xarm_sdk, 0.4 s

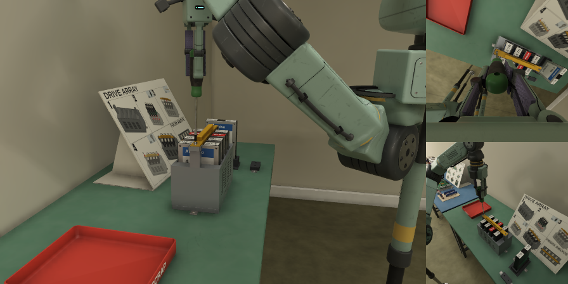R 592 -63 337, 1 -3 -100, 37 -93 3, 31. Base. Camera 406 682 385, 19 -95 -27, -98 -20 1
arm.set_servo_cartesian([592.0, -63.1, 336.9, 178.3, 0.1, 21.8])
arm.set_gripper_position(217)
base.move(0.0, 0.0, 0.0)

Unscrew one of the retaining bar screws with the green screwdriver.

arm.set_servo_cartesian([592.0, -60.0, 337.2, 179.1, -1.6, -36.0])
arm.set_gripper_position(7)
